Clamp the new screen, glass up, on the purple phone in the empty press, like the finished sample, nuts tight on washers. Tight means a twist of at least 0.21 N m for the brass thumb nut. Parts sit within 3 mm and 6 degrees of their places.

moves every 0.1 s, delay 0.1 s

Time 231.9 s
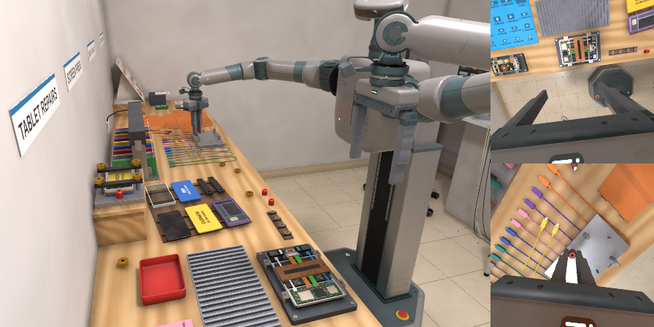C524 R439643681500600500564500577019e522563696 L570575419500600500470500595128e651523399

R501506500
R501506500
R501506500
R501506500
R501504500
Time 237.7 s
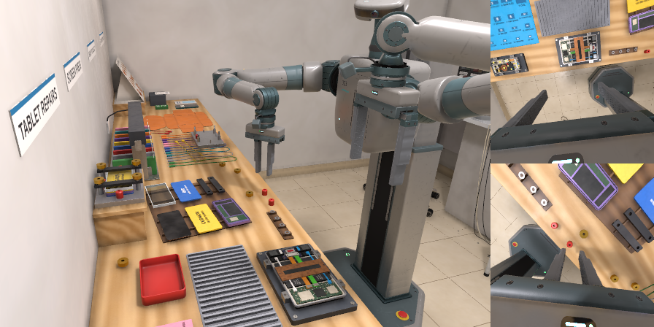C524 R518634538500600501413500550034e481565615 L570575418500600500470500595128e651522399

R502519498e501510498
R501512500e501506499
hold
hold
hold
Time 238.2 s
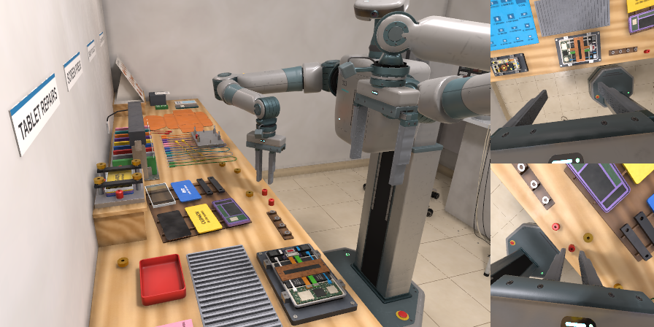C524 R519640537500600500411500546034e482570613 L570575418500600500470500595128e651523399

hold
hold
hold
hold
R500500502
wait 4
R501503500500499500500
R501509499
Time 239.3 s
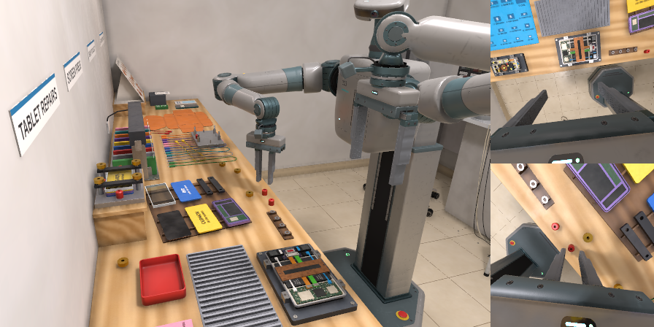C524 R519640538500600500411500546034e482570614 L570575418500600500470500595128e651523399

R500516499
R500521499
R500522499
R500520500
R501515501
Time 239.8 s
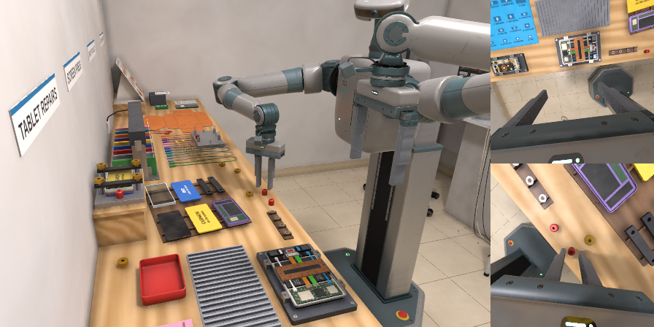C524 R519647537500600500411500546034e482574613 L570575418500600500470500595128e651523399

R501511501
hold
hold
hold
R500500501500500500479
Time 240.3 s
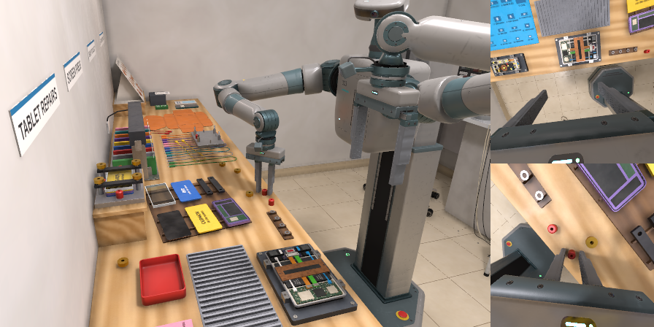C524 R519651537500600500411500546034e483577613 L570575418500600500470500595128e651523399

hold
hold
hold
R501498501
R501492501500501500492
R500483501500502500500
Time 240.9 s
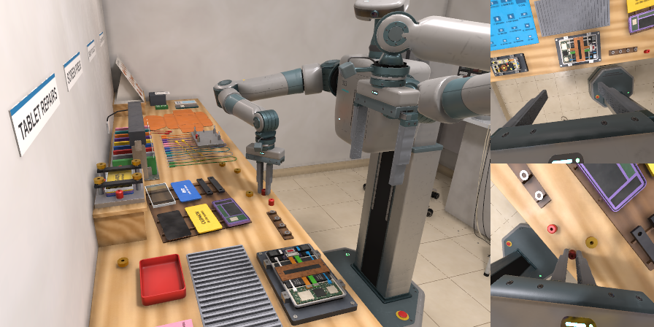C524 R519651537500600501411500546018e483577613 L570575418500600500470500595128e651523399

R499469504500506500500
R497456509500510500500
R491449521500516500500
R485449534500521500500
R479457548500524500500
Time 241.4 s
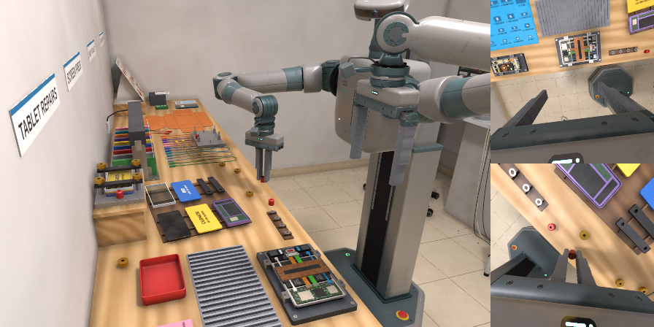C524 R517637540500600500417500556018e482570616 L570575418500600500470500595128e651523399

R475467557500525500500
R472479564500526500500e517484574
R470488567501526500500e521489578
R469494568501526500500e527494578
R470498568501526500500e531496575
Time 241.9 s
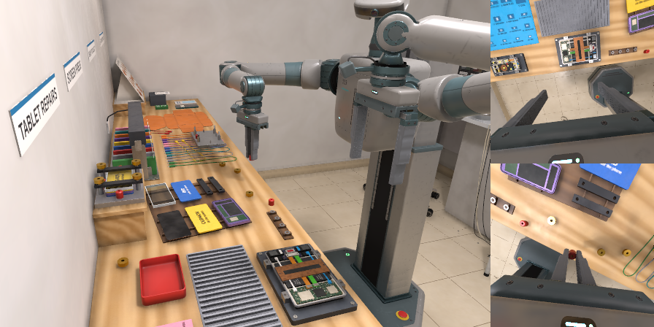C524 R506627563500600500442500581018e486561642 L570575418500600500470500595128e651522399

R469497568500526501500
R469499569500526501500
R469499569500526500500
R469499569501526500500
R469499568501526500500
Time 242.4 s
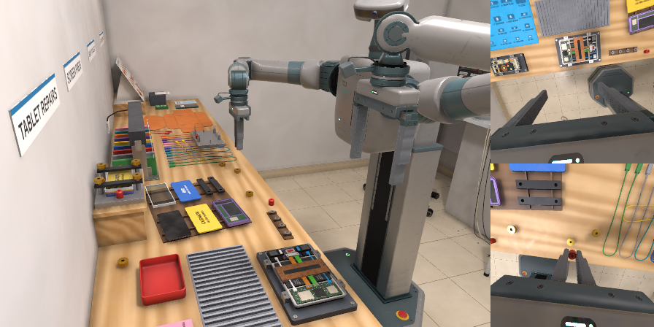C524 R493626589501600499474501596018e499560671 L570575418500600500470500595128e651523399

R469499568501526501500e542496547
R469499568501526501500
R469499569501526501500
R469500568500526501500
R469500568500526500500
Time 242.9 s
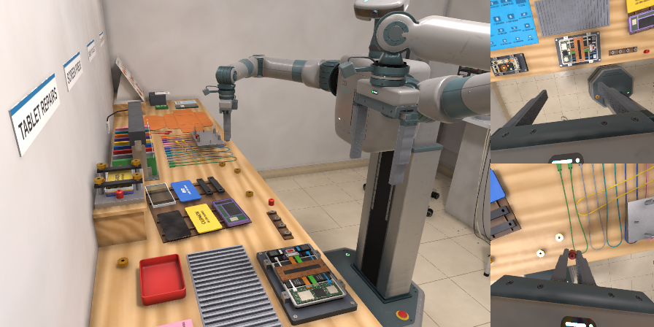C524 R480626615500600500509500600018e516559690 L570575418500600500470500595128e651523399

R470500568500526500500
R470499569501526500500
R470499568501526501500
R469499568501526501500
R470502565501525501500
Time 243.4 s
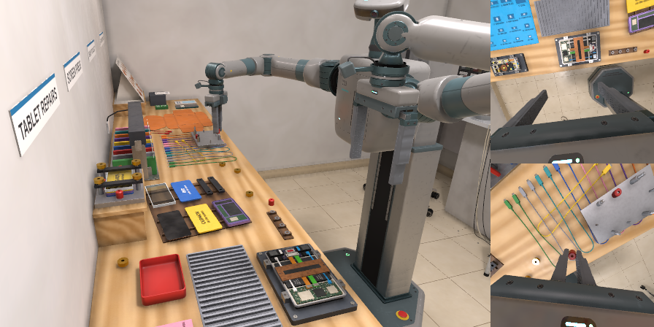C524 R467626642501600500543500590018e528559700 L570575418500600500470500595128e651523399

R473507561501524501500
R479518548501520501500
R485528534501516501500
R492533519501511501500e499504500
R497532509e498503499
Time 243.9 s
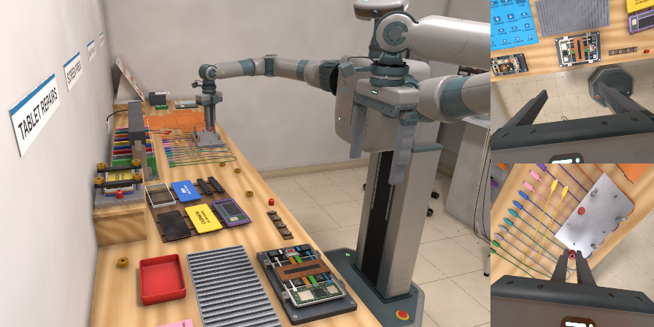C524 R458632662500600500567500574018e532560703 L570575419500600500470500595128e651523399

R499525503500504501500
R501518501
R501511500
R501506500500500500500
hold
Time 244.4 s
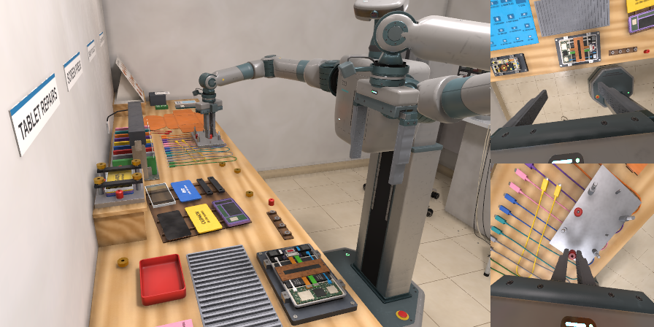C524 R457641663500600500571500571018e532561703 L570575418500600500470500595128e651523399

hold
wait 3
R501499499
R501499498
hold
hold
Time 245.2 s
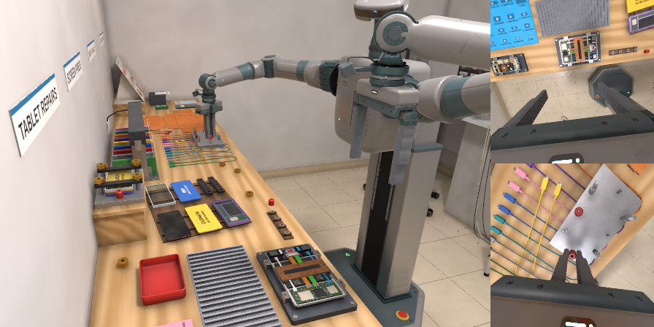C524 R457642663500600500570500571018e532562702 L570575418500600500470500595128e651523399

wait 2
R502501501
R502503501
R502505501
R501505500
R501506500
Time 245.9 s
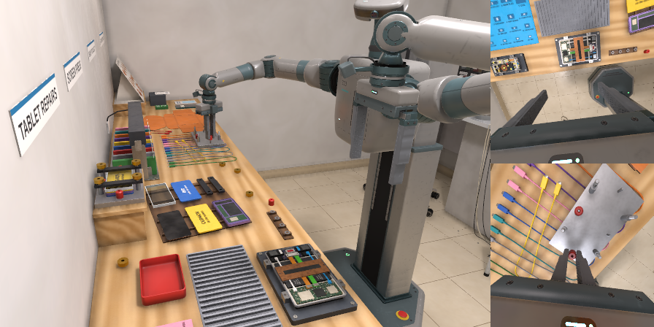C524 R457643663500600500570500571018e532562702 L570575418500600500470500595128e651523399

R501506500
R501506500
R501498500
hold
hold
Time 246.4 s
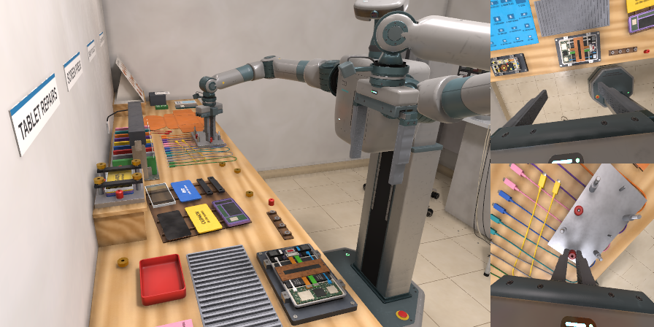C524 R458645663500600500570500571018e532562702 L570575419500600500470500595128e651523399

hold
hold
hold
R500497500
R501495500
R501494500
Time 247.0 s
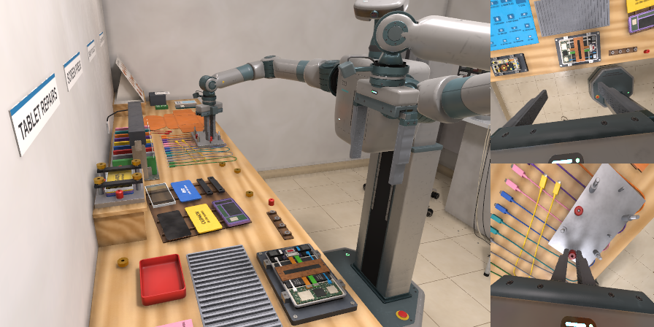C524 R457644663500600500570500571018e532562702 L570575418500600500470500595128e651523399

R501494500
R501495500
hold
hold
hold
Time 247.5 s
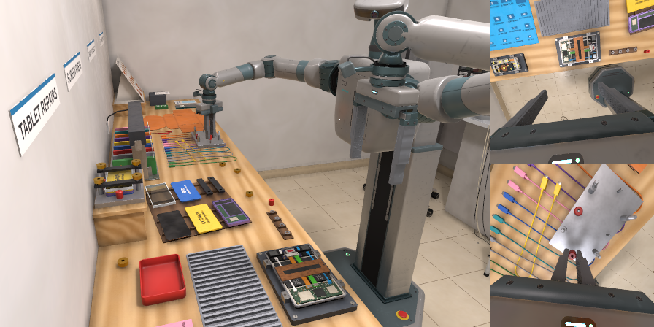C524 R457642663500600500570500571018e532562702 L570575418500600500470500595128e651523399

hold
R501501500
R501503500
R501505500
R501506500
R501506500
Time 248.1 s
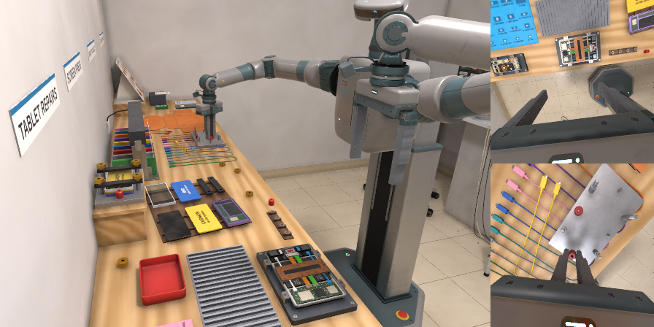C524 R458643663500600500570500571018e532562702 L570575418500600500470500595128e651523399

R501506500
R501506500
R501506500
R501506500
R501505500
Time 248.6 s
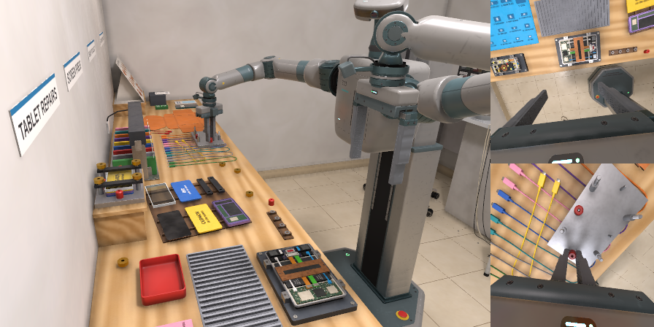C524 R458646663500600500570500571018e532563702 L570575419500600500470500595128e651523399

hold
hold
R501500499
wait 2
R501500499500501500515
hold
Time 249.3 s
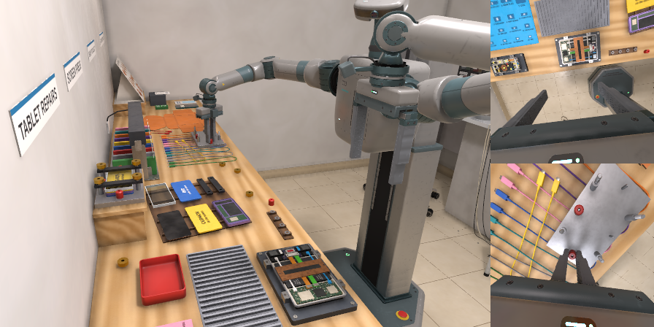C524 R458647663500600500571500571018e531563702 L570575419500600500470500595128e651523399

hold
hold
R501495501
R501488501
R500475500500499500500
R500461500500497500500
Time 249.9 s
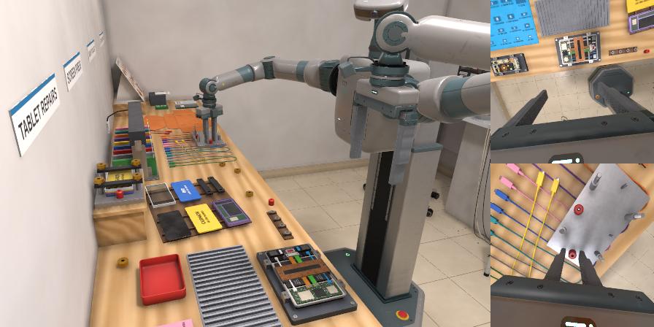C524 R458646663500600500571500570033e531563702 L570575418500600500470500595128e651523399

R504450492500494500500
R510446480500488500500
R517452463500483500500
R524466449500479499500
R529480439500477499500
